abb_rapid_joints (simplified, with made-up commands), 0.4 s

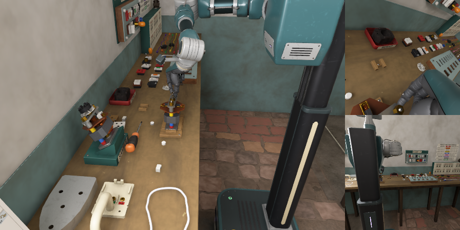R joints 87 12 -106 110 -111 110 -21, 432 8 935, 0 0 -100, 50 -87 0, 5, tips 15 32 124, 16 59 125, 6 44 66, -10 40 58, -22 41 53. Torso joints 734. Base. Camera 347 924 1375, 8 -86 -51, -100 -10 0
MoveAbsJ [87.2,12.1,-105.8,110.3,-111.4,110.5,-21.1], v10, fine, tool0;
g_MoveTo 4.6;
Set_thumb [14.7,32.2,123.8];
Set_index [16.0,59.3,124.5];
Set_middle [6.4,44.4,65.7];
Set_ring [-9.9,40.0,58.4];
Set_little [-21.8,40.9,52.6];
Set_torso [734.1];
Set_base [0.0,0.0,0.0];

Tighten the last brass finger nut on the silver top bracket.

MoveAbsJ [86.6,11.5,-105.2,108.9,-109.8,111.8,-18.1], v20, fine, tool0;
g_MoveTo 7.4;
Set_thumb [15.6,30.2,124.0];
Set_index [16.0,61.3,124.5];
Set_middle [6.4,44.4,66.9];
Set_ring [-10.0,40.1,59.6];
Set_little [-21.6,41.0,53.8];
